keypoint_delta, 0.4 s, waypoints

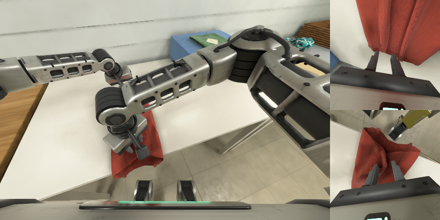R -105 374 144, -2 100 2, -61 1 -80, 36. L -205 389 486, 10 89 44, -95 22 -22, 34. Base. Head 0 52. Camera 1217, 0 78 62, 100 0 0

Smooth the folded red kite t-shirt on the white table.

R519470507498500497504500504 L497460479494502498503500501 B500500500
